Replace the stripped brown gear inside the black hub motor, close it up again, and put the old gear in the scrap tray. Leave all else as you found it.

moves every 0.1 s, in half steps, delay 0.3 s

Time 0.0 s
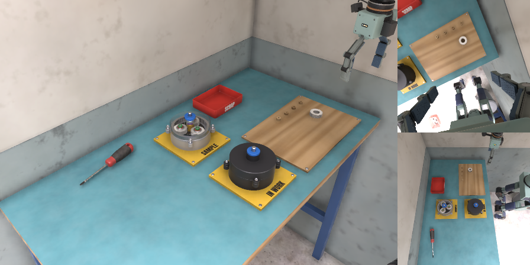C537 R618620474500600500582500557138e661537399

hold
R500496500
R500484500e500484500
R500468500e500466500
R500456500e500456500
R500448500e500458500
R500448500e500458498
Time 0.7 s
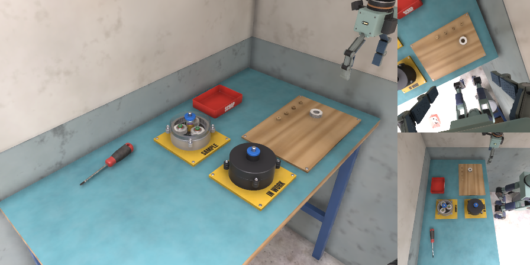C537 R618616474500600500582500557138e661534398

R500456500e500458500
R500460500e500458500
R500462500e500458500
R500460500e500458500
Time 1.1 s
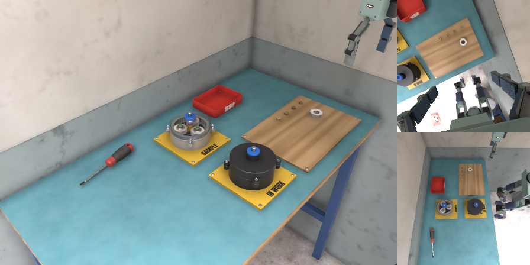C537 R618605474500600500582500557138e661525398

R500458500e500458500
R500462500e500460500
R500472500e500460502
Re500476502
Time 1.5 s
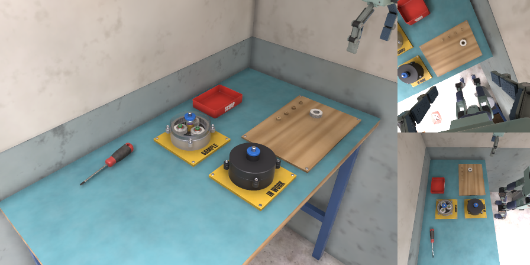C537 R618596474500600500582500557138e661515398

hold
hold
hold
hold
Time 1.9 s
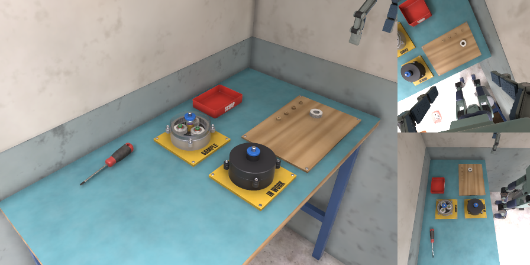C537 R618593474500600499582500557138e661510399

hold
B501502501
B503505502
B505508502
B506512503
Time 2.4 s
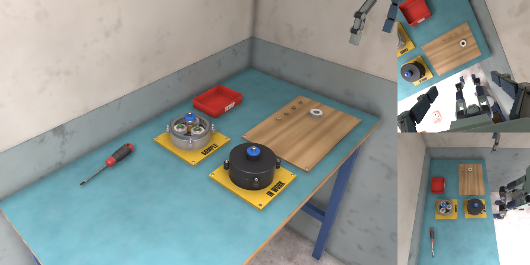C537 R618593474500600500582500557138e661510398

B508516505
B510520507
B512523508
B514525508
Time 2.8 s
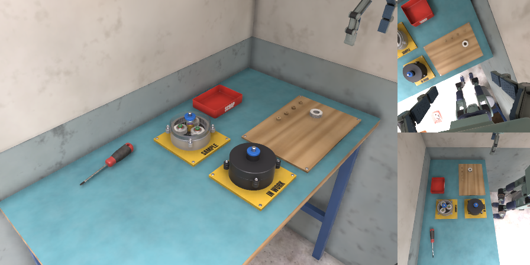C537 R612593473500600500582500557138e655510398

B515528509
B516530510
B518534511
B519535511
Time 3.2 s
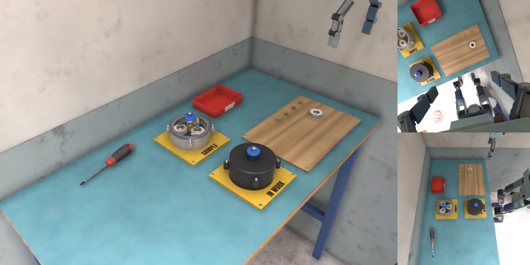C537 R598593470500600500581500559138e643510396

B519536511
B519537512
B520539513
B520539513
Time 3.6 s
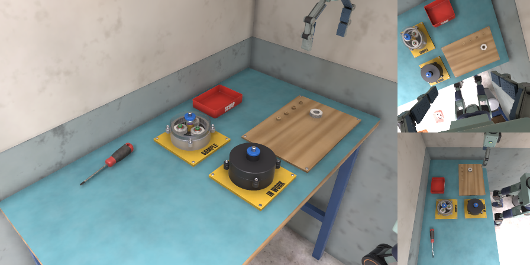C537 R578593465501600500579500562138e625510393

B521539512
B520538512
B520538512
B520538512
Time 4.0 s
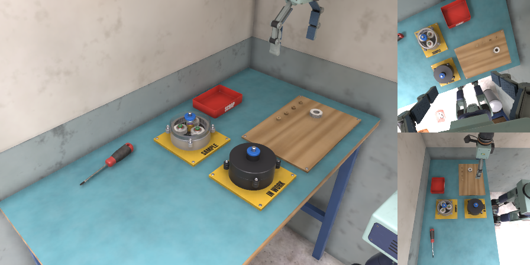C537 R556593459500600500576500565138e605510388

B519536512
B518535512
B517533511
B516531509
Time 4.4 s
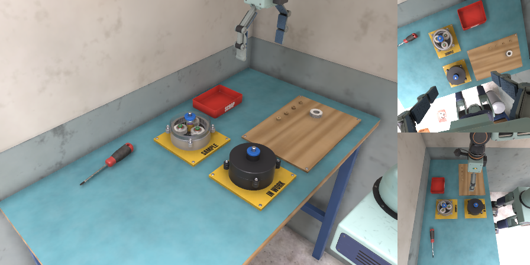C537 R534593452500600500574500568138e586510383

B515528508
B513524508
B512522508
B510519506
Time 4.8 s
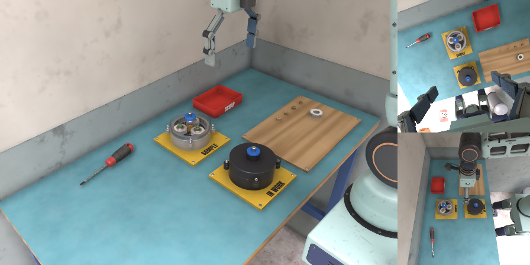C537 R516593446501600500572500570138e571510379

B508515505
B506511504
B505508503
B503505501
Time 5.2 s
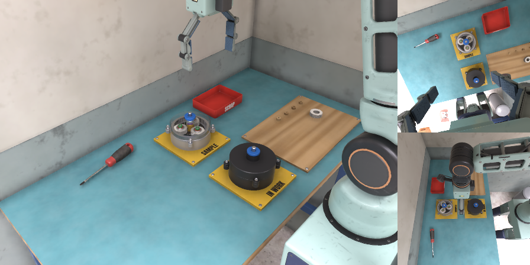C537 R504593441501600500570500571138e561510376

hold
hold
hold
hold
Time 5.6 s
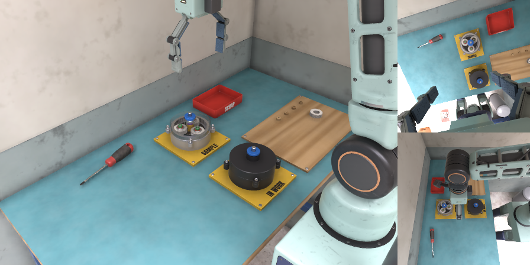C537 R500593440501600500570500572138e558510375

hold
R510512498500500500460
R522526494500500500460
R540546490500500500460
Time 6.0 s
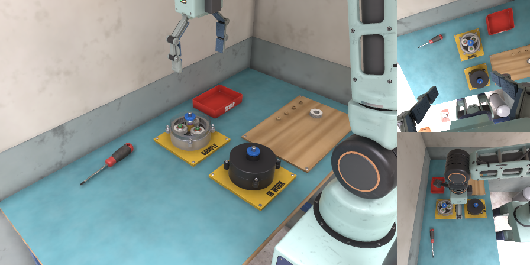C537 R501593440500600500570500572138e558510375

R556566485500500500460
R564580483500500500460
R564584481500500500460
R564588483500500500460
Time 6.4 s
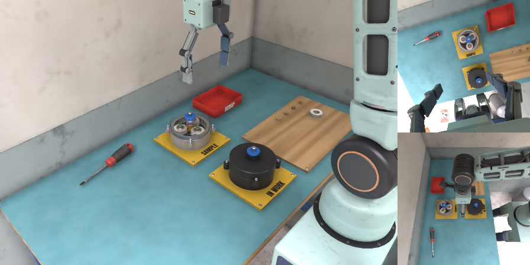C537 R509603438501600500570500572105e562509372

R562588483500500500472
R560588483
R560588485
R556586485
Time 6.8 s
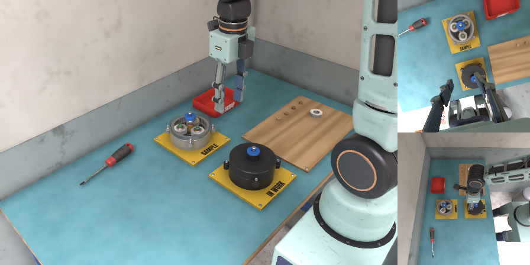C537 R522622434500600499570500572048e565509370

R548578488
R536560490
R524538494
R512518498
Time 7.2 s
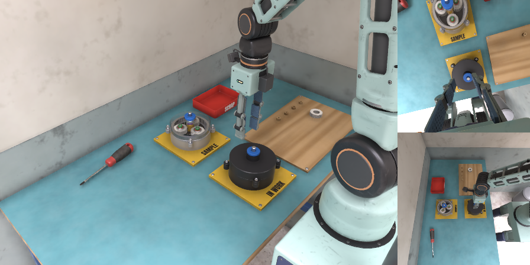C537 R534640431500600499569500572048e564509374

hold
hold
hold
hold
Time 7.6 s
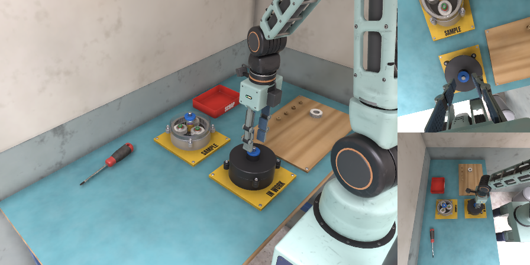C537 R538646430500600499570500572048e563510377

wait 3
R500502498
R500506498
R500510500
R500512500
R500516500
R500518500
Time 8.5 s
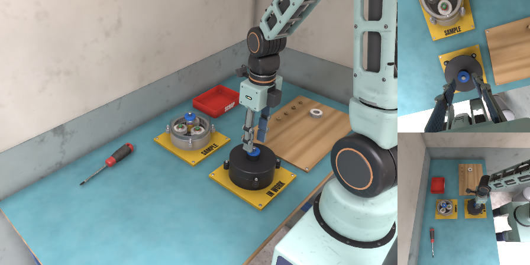C537 R538646430500600500569500572048e562510377

R500518500
R500514500
R500508500
hold
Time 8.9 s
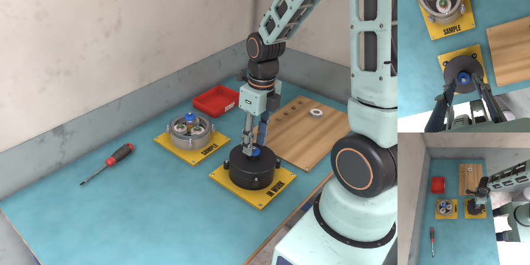C537 R538650430500600499570500572048e561511380

hold
R500500500502500500460
R500500500502500500460
R500500500500500500460
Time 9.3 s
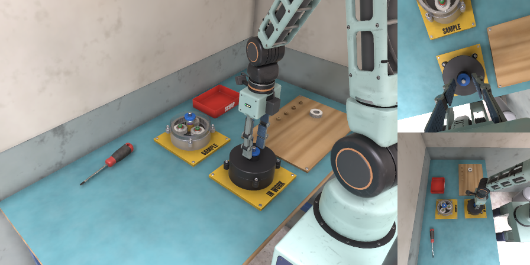C537 R538651430500600500569500572048e561512381

R500500500500500500463
hold
hold
hold
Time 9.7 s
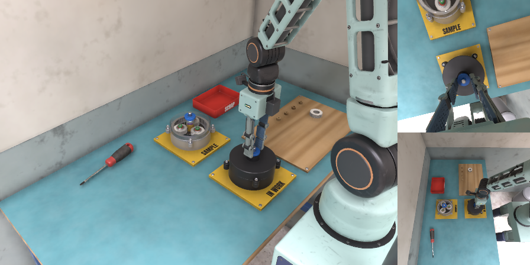C537 R538651430500600500570500572035e561512381

hold
R500496500
R500492500
R500482500
R500472498
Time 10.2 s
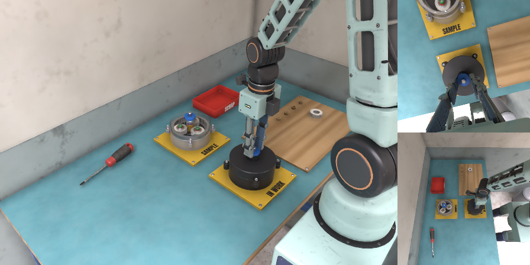C537 R538651430500600500570500572035e561512381

R500466500
R502460500
R510460506
R520466514
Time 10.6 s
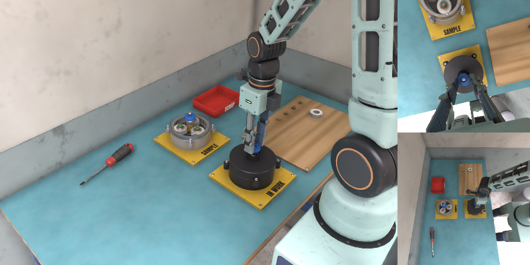C537 R538646430500600501570500572035e563510376

R542476530498500500500
R564488545
R579498555
R583504559
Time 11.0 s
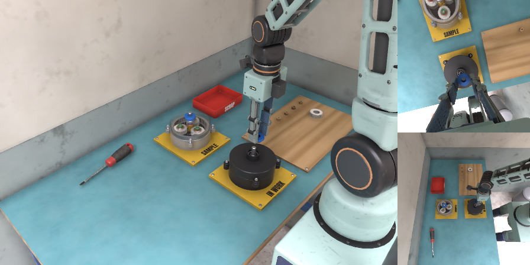C537 R542639433500600500569500572035e566509372

R587508559
R585512559
R585516559
R585518559
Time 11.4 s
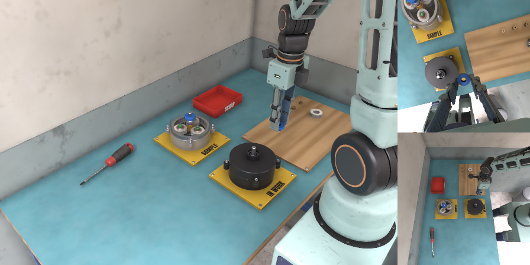C537 R560639445500600499569501572035e568511380

R587520559
R585524557
R583528557
R583530557
